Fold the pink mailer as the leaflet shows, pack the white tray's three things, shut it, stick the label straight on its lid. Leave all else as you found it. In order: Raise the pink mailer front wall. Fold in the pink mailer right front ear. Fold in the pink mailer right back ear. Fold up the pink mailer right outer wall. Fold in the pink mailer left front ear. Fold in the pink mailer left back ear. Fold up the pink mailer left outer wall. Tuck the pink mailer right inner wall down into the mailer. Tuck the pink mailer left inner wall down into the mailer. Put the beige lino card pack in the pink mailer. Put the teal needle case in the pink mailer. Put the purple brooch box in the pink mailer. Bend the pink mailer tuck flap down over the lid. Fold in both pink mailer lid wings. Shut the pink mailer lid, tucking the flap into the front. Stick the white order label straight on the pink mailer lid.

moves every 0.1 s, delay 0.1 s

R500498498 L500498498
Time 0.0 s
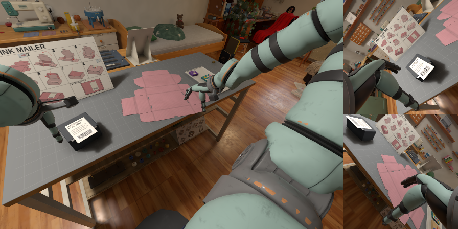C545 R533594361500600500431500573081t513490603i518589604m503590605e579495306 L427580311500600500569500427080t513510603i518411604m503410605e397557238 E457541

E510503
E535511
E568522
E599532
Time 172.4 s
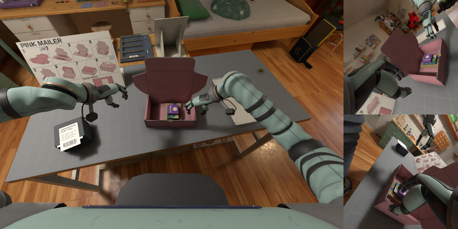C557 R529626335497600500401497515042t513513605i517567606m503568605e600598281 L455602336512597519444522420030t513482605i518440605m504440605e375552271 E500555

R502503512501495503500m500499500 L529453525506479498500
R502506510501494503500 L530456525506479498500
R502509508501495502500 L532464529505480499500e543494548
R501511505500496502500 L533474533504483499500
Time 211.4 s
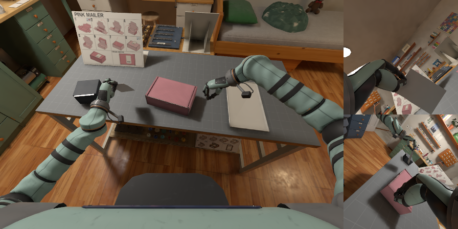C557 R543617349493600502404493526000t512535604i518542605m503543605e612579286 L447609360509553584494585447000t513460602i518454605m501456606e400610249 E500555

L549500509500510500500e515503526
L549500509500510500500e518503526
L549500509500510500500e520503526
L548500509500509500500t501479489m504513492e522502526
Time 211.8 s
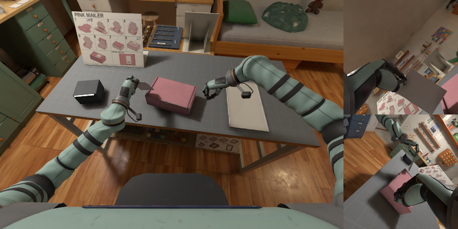C557 R543617349493600502404493526000t512535604i518542605m503543605e612579286 L466610364519553583488585449000t513460602i518454605m501456606e406612258 E500555

L548500509500507500500e525502525
L548499509500506500500e529501524
L548499508499505500500e532501522
L546500508e535501519
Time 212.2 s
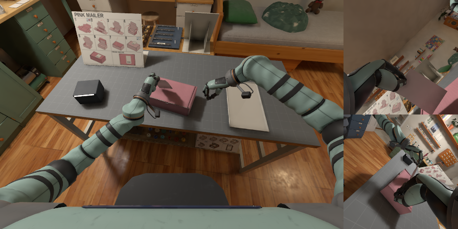C557 R543617349493600502404493526000t512535604i518542605m503543605e612579286 L489610368528553580482585450000t513460602i518454605m501456606e417613269 E500555

Rt500502499 L539500507500501499500e532501515
L528499504
L517499502
Ri500498499
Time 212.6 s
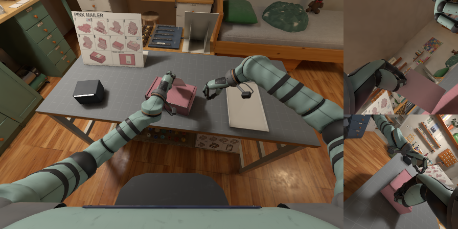C557 R543617349493600501404493526000t512535604i518542605m503543605e612579286 L504611371529553580482585451000t513460602i518454605m501456606e431613275 E500555

Rt501503499
hold
Lt500480489i498525486m503513492
hold
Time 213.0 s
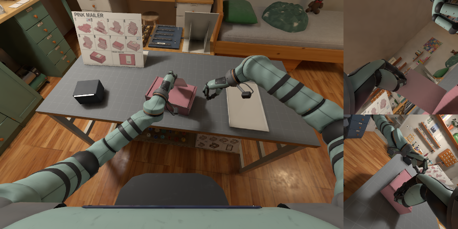C557 R543617349493600502404493526000t512535604i519542605m503543605e612579286 L505611371529553580482585450000t513460602i518454605m501456606e433613276 E500555

Ri499497499
Lm501512493
L498499499
hold
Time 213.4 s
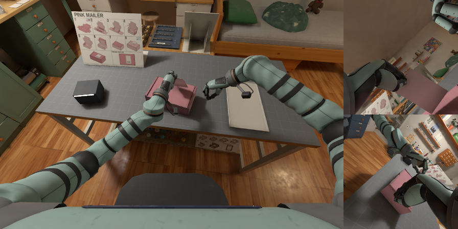C557 R543617349493600502404493526000t512535604i518542605m503543605e612579286 L505611371529553580482585450000t513460602i518454605m504455606e432613276 E500555

hold
hold
L501497503502500505500
L502497506504499510500
L502499506505499511500
